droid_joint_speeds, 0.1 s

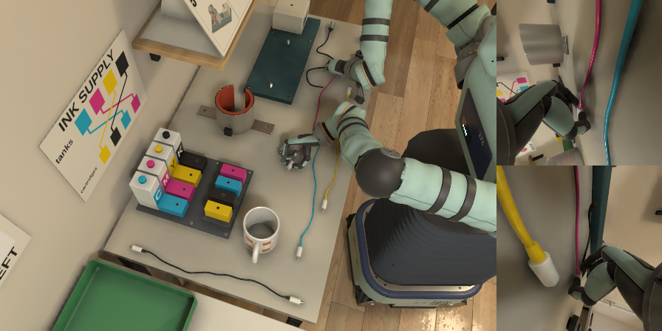R joints -59 142 49 136 97 -123 145, 375 -377 802, -29 -64 -71, 91 -42 0, 2, tips 14 29 90, 15 50 91, 6 37 54. L joints 119 17 -107 95 86 -106 107, 548 -20 802, 31 63 -71, -90 43 0, 2, tips 14 -28 90, 15 -49 91, 6 -38 53. Torso joints 130. Base. Camera 652 519 1739, 1 -50 -87, -100 -1 0

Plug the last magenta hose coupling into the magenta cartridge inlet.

[0.04, -0.15, 0.06, 0.05, -0.06, 0.08, -0.15, 1.00, -0.010, -0.028, 0.014, -0.010, 0.019, 0.015, 0.000, 0.000, 0.000, 0.02, 0.01, 0.02, 0.01, 0.02, -0.01, -0.01, 0.99, -0.011, 0.037, 0.034, -0.014, -0.030, 0.034, 0.000, 0.000, 0.000, 0.001, 0.000, 0.000, 0.00]
